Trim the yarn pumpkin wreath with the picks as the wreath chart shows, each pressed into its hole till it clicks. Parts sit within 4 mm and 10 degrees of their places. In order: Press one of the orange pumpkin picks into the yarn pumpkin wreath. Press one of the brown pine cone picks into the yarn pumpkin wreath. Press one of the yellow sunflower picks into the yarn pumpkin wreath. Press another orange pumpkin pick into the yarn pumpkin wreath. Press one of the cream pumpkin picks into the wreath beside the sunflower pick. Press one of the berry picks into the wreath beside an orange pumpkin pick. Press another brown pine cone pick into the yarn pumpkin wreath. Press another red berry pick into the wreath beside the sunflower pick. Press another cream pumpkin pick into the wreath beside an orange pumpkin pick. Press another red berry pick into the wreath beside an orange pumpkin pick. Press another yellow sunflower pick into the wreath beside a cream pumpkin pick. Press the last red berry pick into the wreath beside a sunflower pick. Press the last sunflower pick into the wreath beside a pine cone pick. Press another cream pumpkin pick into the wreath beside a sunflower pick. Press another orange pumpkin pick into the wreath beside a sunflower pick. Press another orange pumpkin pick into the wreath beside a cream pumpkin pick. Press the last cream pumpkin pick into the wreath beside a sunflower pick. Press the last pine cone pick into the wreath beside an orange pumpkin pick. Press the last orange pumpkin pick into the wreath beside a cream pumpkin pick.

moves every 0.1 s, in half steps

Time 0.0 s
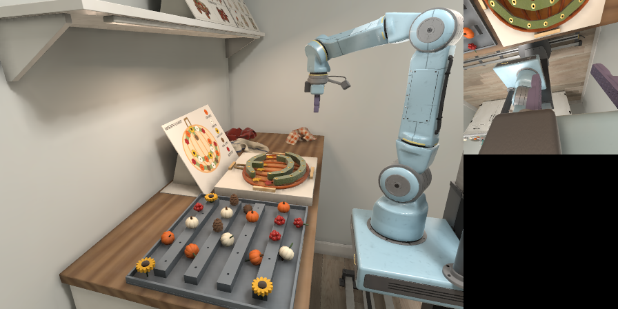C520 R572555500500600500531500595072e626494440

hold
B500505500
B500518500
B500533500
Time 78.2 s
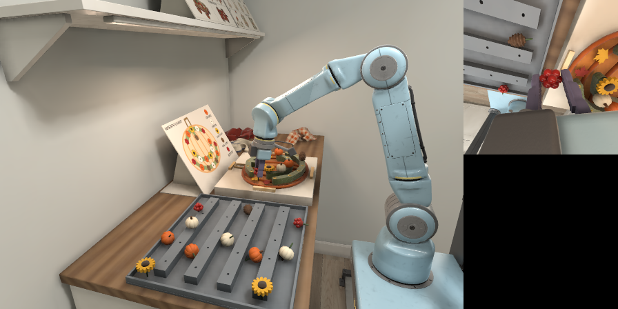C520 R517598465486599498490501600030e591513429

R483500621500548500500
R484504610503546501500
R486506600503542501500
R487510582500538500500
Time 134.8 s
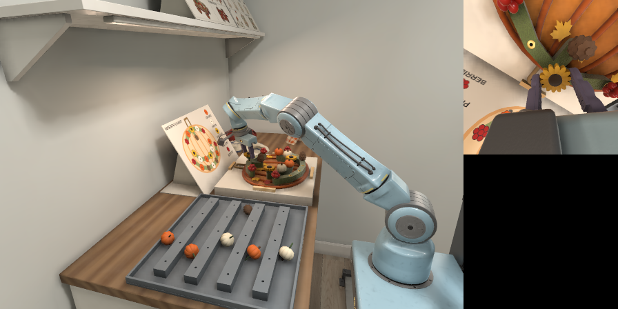C520 R510605532520597510551499414041e547550460

R500500500
hold
R500502500
R500512500
R500522500
R500524500
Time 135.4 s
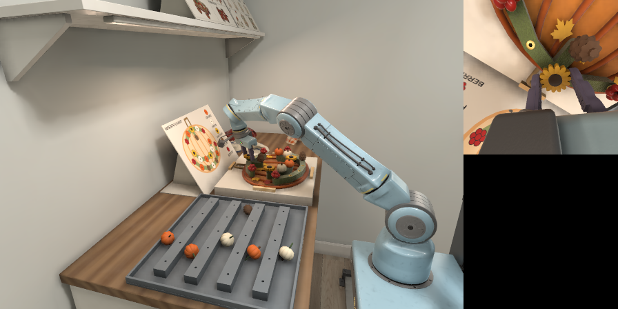C520 R510607532520597510551499414041e546550460

R500520500
R500522500
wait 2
R500506500
R500494500
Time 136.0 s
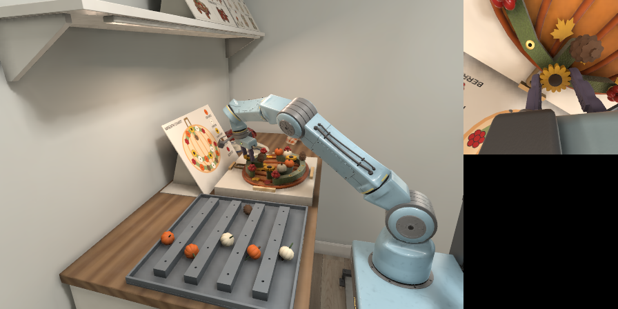C520 R510607532519598511551499414041e546550459

R500492500
hold
hold
hold
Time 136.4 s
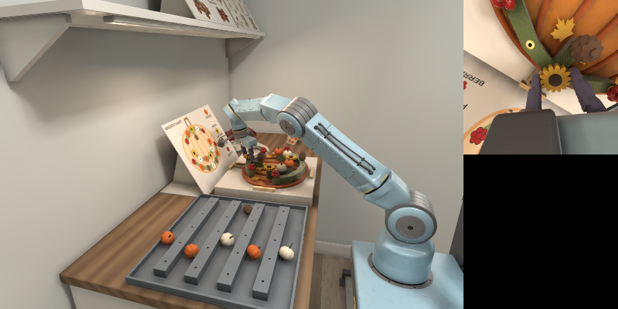C520 R510607532518598511551500414041e547550459

R502498499499500498510
R502498499499500498508
R502498499
hold
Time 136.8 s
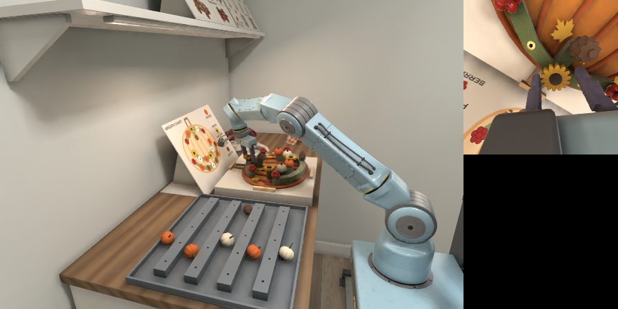C520 R510606532519598511551500414050e547550459

R500496500
R499478498500498500500
R493458490500492504500
R483460461495470513500
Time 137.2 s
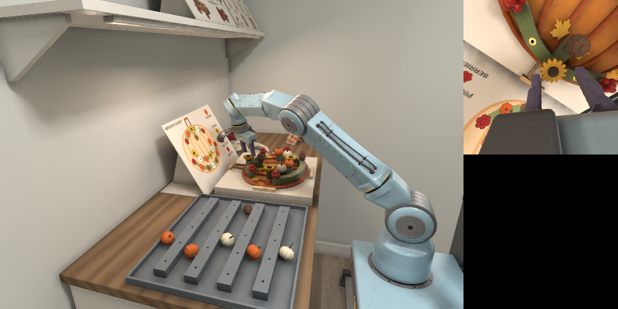C520 R510601531517598511553500415050e548548459

R477474429491450518500
R470484401487440520500
R467490387484440517500
R466496376481438516500
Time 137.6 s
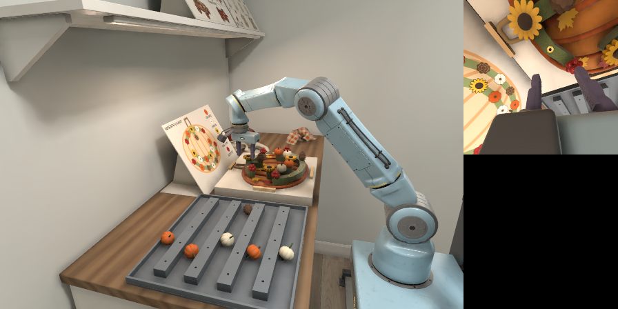C520 R503597508498600504586503449050e557535448

R467498369480438514500
R468500365478440510500
R467502363478442509500
R469504364477442507500
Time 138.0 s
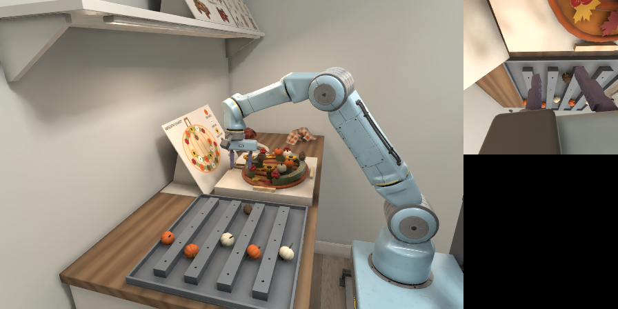C520 R496598478492599486599507492050e563527440

R472508365477442502500
R474510364476442501500
R475512366475444499500
R477514366475442494500
